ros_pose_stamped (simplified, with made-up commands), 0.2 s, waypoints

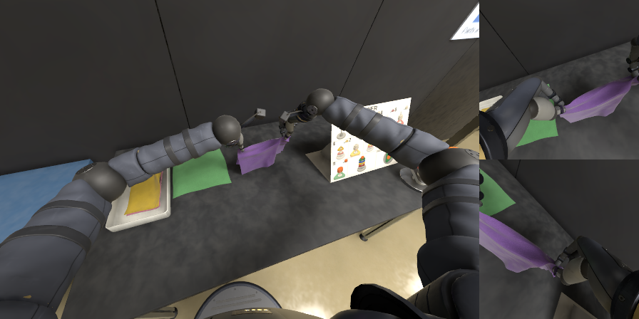R 633 -273 171, 3 -8 -100, 96 27 1, 0, tips 15 39 123, 17 54 124, 7 45 63, -10 43 56, -22 41 51. L 587 -83 169, 10 -36 -93, -97 -25 0, 0, tips 14 -41 125, 17 -56 127, 6 -45 63, -10 -43 56, -22 -42 51. Base. Head -8 46. Camera 130 -12 581, 69 -10 -72, -14 -99 0
right_pose: {position: {x: 0.6330, y: -0.2733, z: 0.1709}, orientation: {x: 0.606, y: 0.795, z: -0.024, w: 0.037}}
right_gripper: {position: 0.0000}
right_thumb: {thumb_x: 0.0155, thumb_y: 0.0387, thumb_z: 0.1231}
right_index: {index_x: 0.0167, index_y: 0.0535, index_z: 0.1241}
right_middle: {middle_x: 0.0068, middle_y: 0.0448, middle_z: 0.0627}
right_ring: {ring_x: -0.0105, ring_y: 0.0426, ring_z: 0.0562}
right_little: {little_x: -0.0220, little_y: 0.0415, little_z: 0.0513}
left_pose: {position: {x: 0.5867, y: -0.0831, z: 0.1689}, orientation: {x: 0.776, y: -0.602, z: 0.151, w: 0.114}}
left_gripper: {position: 0.0000}
left_thumb: {thumb_x: 0.0144, thumb_y: -0.0413, thumb_z: 0.1251}
left_index: {index_x: 0.0166, index_y: -0.0556, index_z: 0.1267}
left_middle: {middle_x: 0.0061, middle_y: -0.0449, middle_z: 0.0626}
left_ring: {ring_x: -0.0101, ring_y: -0.0433, ring_z: 0.0557}
left_little: {little_x: -0.0218, little_y: -0.0417, little_z: 0.0508}
base: {forward: 0.0000, left: 0.0000, turn_left: 0.000}
head: {pan: -0.141, tilt: 0.802}

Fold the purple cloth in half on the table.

right_pose: {position: {x: 0.6327, y: -0.2737, z: 0.1707}, orientation: {x: 0.610, y: 0.791, z: -0.024, w: 0.033}}
right_thumb: {thumb_x: 0.0174, thumb_y: 0.0542, thumb_z: 0.1170}
right_index: {index_x: 0.0191, index_y: 0.0384, index_z: 0.1172}
right_middle: {middle_x: 0.0068, middle_y: 0.0448, middle_z: 0.0631}
right_ring: {ring_x: -0.0107, ring_y: 0.0428, ring_z: 0.0558}
right_little: {little_x: -0.0216, little_y: 0.0415, little_z: 0.0513}
left_pose: {position: {x: 0.5866, y: -0.0828, z: 0.1694}, orientation: {x: 0.772, y: -0.607, z: 0.150, w: 0.116}}
left_gripper: {position: 0.0008}
left_thumb: {thumb_x: 0.0173, thumb_y: -0.0676, thumb_z: 0.1137}
left_index: {index_x: 0.0213, index_y: -0.0280, index_z: 0.1137}
left_middle: {middle_x: 0.0061, middle_y: -0.0447, middle_z: 0.0632}
left_ring: {ring_x: -0.0104, ring_y: -0.0429, ring_z: 0.0557}
left_little: {little_x: -0.0209, little_y: -0.0404, little_z: 0.0518}
head: {pan: -0.129, tilt: 0.801}
